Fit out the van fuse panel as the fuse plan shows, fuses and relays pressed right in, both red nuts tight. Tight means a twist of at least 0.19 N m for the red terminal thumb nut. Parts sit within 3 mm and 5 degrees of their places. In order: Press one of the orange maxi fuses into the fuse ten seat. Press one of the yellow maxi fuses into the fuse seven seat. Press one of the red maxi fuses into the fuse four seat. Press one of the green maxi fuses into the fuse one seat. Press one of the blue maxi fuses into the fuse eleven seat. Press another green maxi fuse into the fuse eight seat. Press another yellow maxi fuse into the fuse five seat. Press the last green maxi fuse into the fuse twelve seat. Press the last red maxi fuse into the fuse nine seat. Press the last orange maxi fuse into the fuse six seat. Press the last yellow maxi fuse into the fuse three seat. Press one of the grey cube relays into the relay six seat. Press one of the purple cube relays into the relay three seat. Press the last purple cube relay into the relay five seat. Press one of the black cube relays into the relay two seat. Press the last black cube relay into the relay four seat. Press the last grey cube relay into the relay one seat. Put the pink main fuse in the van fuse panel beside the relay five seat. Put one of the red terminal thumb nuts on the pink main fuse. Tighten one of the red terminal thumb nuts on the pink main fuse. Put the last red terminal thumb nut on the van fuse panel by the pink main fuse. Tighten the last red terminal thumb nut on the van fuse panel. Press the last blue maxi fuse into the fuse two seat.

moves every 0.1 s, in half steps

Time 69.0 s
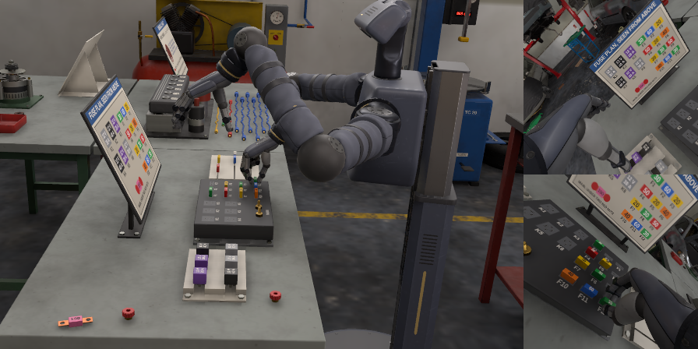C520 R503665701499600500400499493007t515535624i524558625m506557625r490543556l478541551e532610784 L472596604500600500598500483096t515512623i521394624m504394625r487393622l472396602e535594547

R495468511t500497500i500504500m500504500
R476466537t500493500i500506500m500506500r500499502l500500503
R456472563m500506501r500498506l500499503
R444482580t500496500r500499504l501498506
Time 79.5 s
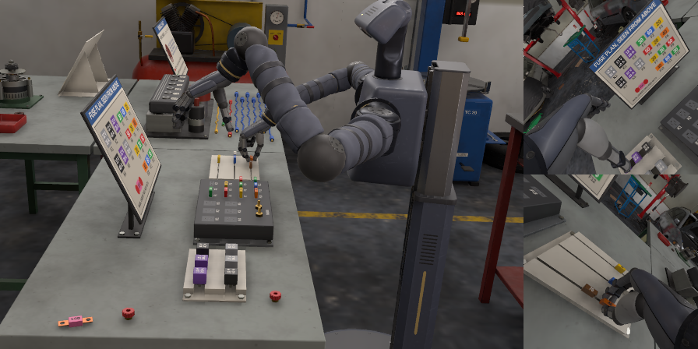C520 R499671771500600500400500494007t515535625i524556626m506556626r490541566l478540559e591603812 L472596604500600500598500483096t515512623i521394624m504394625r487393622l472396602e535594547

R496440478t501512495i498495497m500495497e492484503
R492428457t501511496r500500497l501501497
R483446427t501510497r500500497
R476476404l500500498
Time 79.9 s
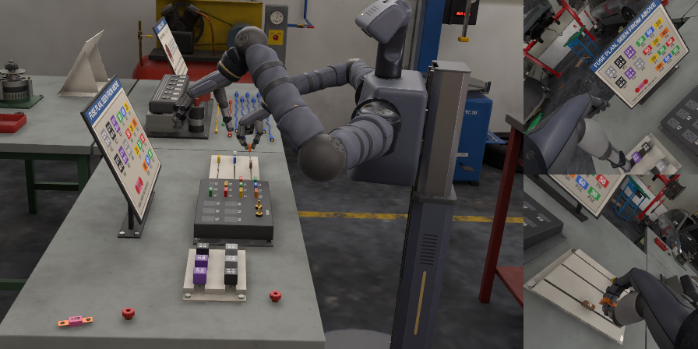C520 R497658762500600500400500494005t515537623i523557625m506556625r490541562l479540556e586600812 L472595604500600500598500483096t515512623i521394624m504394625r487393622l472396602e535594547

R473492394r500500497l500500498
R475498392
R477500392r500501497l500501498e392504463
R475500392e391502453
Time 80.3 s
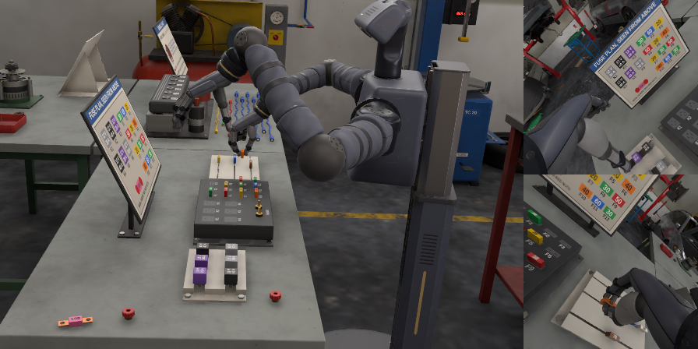C520 R491657739500600500400500494005t515537624i523557625m506556625r490541559l479541554e563601806 L472596604500600500598500483096t515512623i521394624m504394625r487393622l472396602e535594547

R475498392r500501498l500501498e392500443
R475500392
R475500396500502500500r499501498l500501498
R478500402
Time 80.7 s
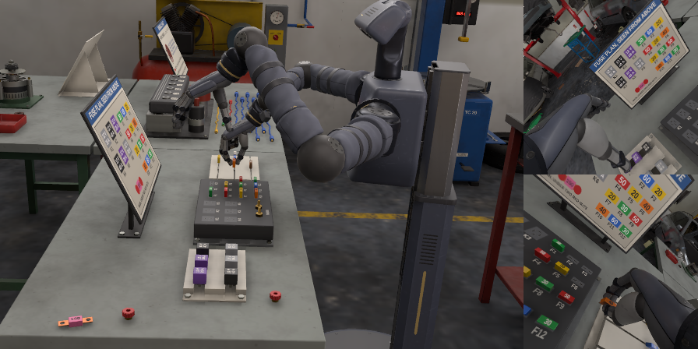C520 R485657716500600500400500495005t515537624i523557625m506556625r490542557l478542552e540602793 L472596604500600500598500483096t515512623i521394624m504394625r487393622l472396602e534594547

R482502417
R485504435
R492508459
R496510476
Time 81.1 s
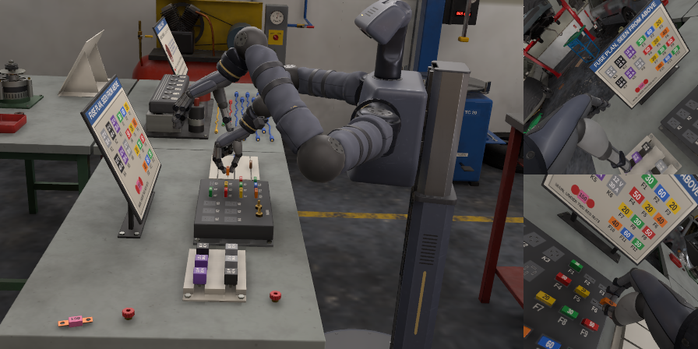C520 R482658702501600500400501495005t515537624i523557625m506556625r490542556l478542551e529604781 L472596604500600500598500483096t515512623i521394624m504394625r487393622l472396602e534594547

R497510490
R500510498
hold
hold
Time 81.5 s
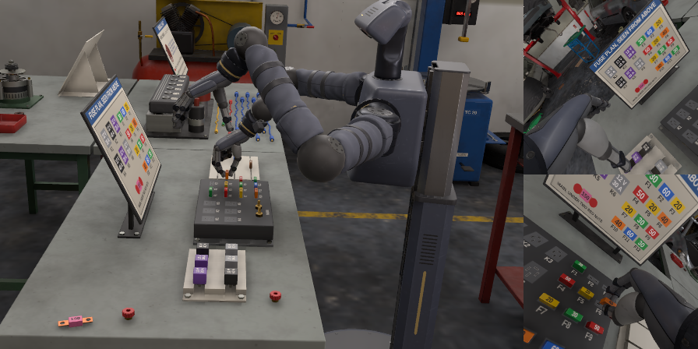C520 R482660700500600500400500495005t515537624i523557625m506556625r490542556l478542551e528605779 L472596604500600500598500483096t515512623i521394624m504394625r487393622l472396602e534594547

hold
R500504498
R500510496502498500500
R500516498
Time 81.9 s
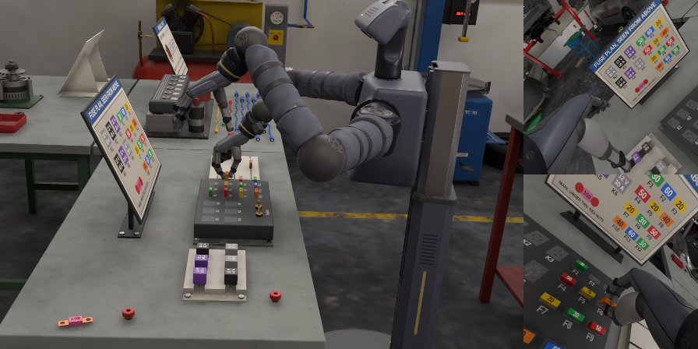C520 R482661700500600501400500495005t515537624i523557625m506556625r490542556l478542551e528605779 L472596604500600500598500483096t515512623i521394624m504394625r487393622l472396602e534594547

R500516500
R500510502
hold
R500504500
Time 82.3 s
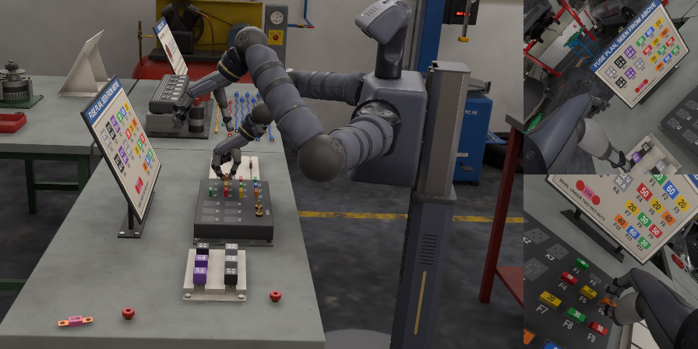C520 R481663700500600501400500494005t515537624i523556625m506556625r490542556l478542551e528606779 L472595604500600500598500483096t515512623i521394624m504394625r487393622l472396602e534594547

hold
Rt501513496i500494499m499494498r500501500
R502510500t503522491i499489496m499489495r500500501l501499501
R502518500t503528487i498486494m499486493
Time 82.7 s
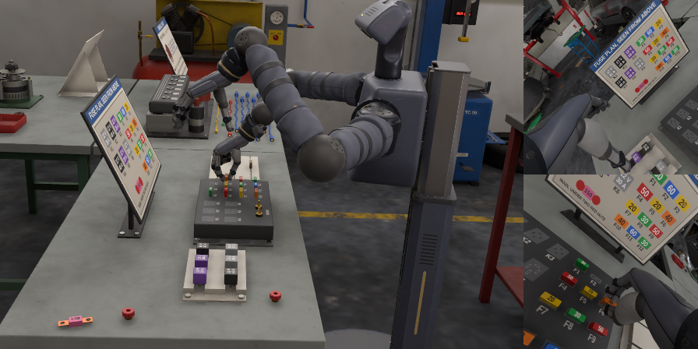C520 R481663699500600501400500494003t515537624i524556625m506556625r490542556l478542552e527606779 L472595604500600500598500483096t515512623i521394624m504394625r488393622l472396602e534594547

R502524502i497486494
R502524502r500501499l500500499
R502526502
R502526502t504528487
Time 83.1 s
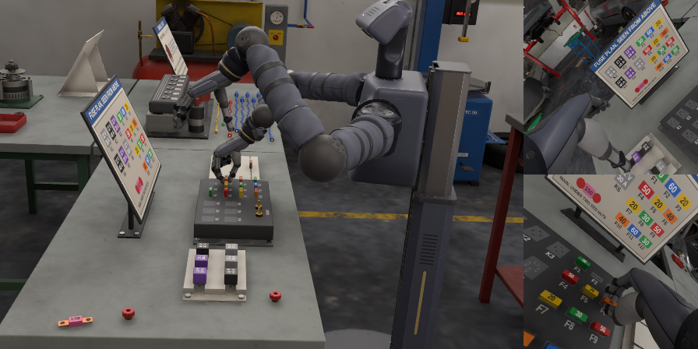C520 R481665700499600501400499495003t515538623i525556625m506556624r490543556l478541551e528608779 L473595604500600500598500483096t515512623i521394624m504394625r487393622l472396602e535594547

R500524500i496485494
hold
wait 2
R502508500t502515495i498493497m499493497
R502498500t500501500i501500500m500499500
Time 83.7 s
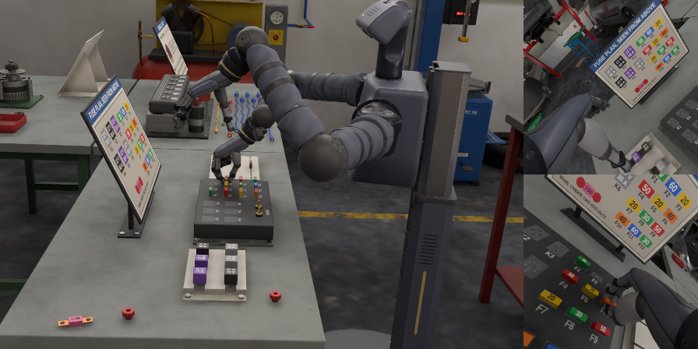C520 R481665700500600501400500495003t515538624i524556625m506556625r490543556l478541551e528608779 L472595604500600500598500483096t515512623i521394624m504394625r487393622l472396602e535594547

R500496500t500498500i500501500m500501500
R502494500t500498500i500503500m500503500
R502480504t500497499i500504499m500504499
R499466514t500494500i500508500m500507500r500499502l500499501
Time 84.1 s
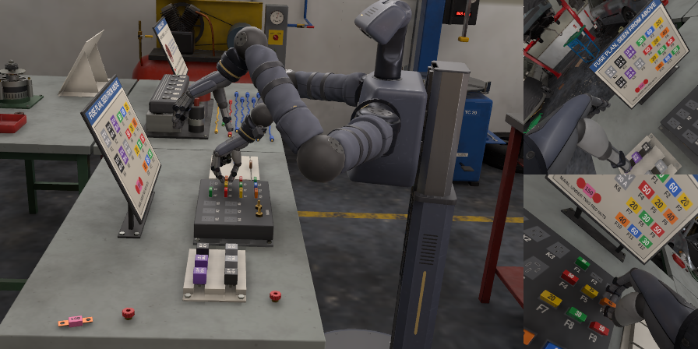C520 R481663700500600501400501494010t515534624i524559625m506559625r490543556l478541551e528606779 L472595604500600500598500483096t515512623i521394624m504394625r487393622l472396602e534594547

R491466547r500497503l501497503
R486472582r500498506l501498505
R484484602m500502500r500499504
R483494610i499500500m500501500l500500502
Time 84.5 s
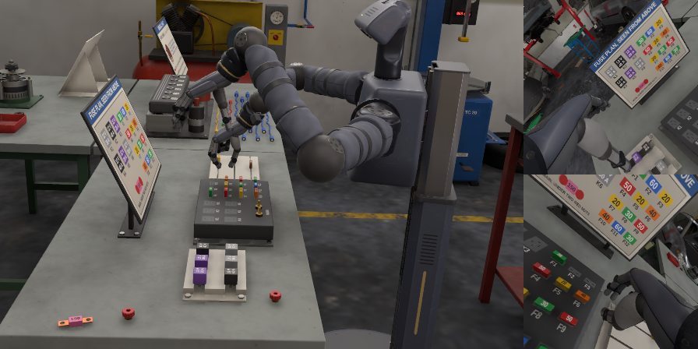C520 R479657715500600501400500494021t515529624i524566625m506565625r490540561l479539555e537602790 L472595604500600500598500483096t515512623i521394624m504394625r487393622l472396602e534594547

R481500612r500500502l500501503
R481500610
R481500610r500500502
R483500610498500500500r500500502l500500501e564488538
